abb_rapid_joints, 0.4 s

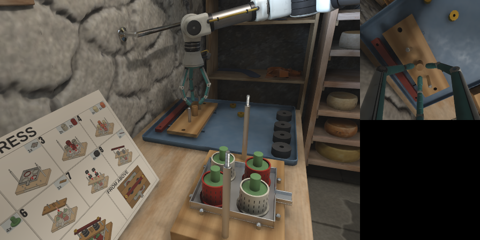R joints 88 46 -98 66 92 -79 -96, 685 -432 92, 0 0 -100, -45 90 0, 37, tips 0 -25 199, 22 12 200, -22 12 199. Torso joints 383. Base. Camera 432 450 453, 31 -85 -43, -95 -31 -6
MoveAbsJ [87.9,45.7,-97.8,65.8,91.8,-79.4,-96.3], vmax, fine, tool0;
g_MoveTo 37.4;
Set_thumb [0.0,-25.3,199.1];
Set_index [21.6,12.4,199.5];
Set_middle [-21.6,12.4,199.5];
Set_torso [382.8];
Set_base [0.0,0.0,0.0];

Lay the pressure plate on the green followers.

MoveAbsJ [84.8,44.7,-97.6,63.9,90.9,-76.8,-96.9], vmax, fine, tool0;
g_MoveTo 29.1;
Set_thumb [0.0,-21.3,199.1];
Set_index [17.5,10.4,199.5];
Set_middle [-17.7,10.4,199.5];
Set_base [0.0,-0.1,0.0];
